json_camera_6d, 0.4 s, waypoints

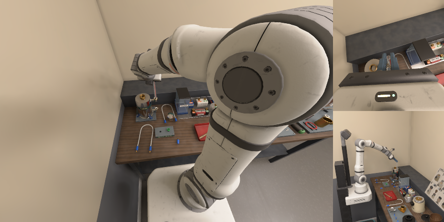R -73 -178 633, 7 -5 100, 99 8 -7, 11. Camera 657, 0 -67 -75
{"arm": {"position": [-0.073, -0.178, 0.633], "rotation": [0.075, -0.995, -0.060, 0.994, 0.079, -0.070], "gripper": 0.011}}

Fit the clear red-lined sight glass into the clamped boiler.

{"arm": {"position": [-0.073, -0.176, 0.641], "rotation": [0.065, -0.996, -0.059, 0.996, 0.068, -0.061], "gripper": 0.007}}
